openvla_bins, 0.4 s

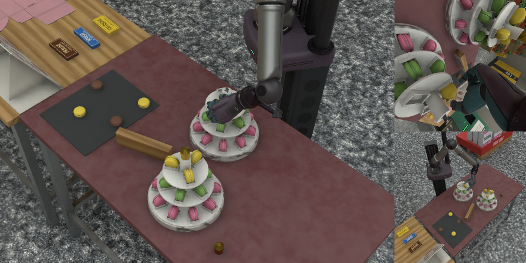R 58 -82 1718, -41 -31 86, -62 78 -2, 32, tips 15 15 124, 14 78 126, 6 44 67, -10 41 58, -22 40 54. Base. Camera 1439, 1 -66 -75

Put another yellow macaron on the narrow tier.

67 130 107 90 97 136 79 128 129 128 129 127 128 128 127 131 128 128 130 129 127 132 128 128 128
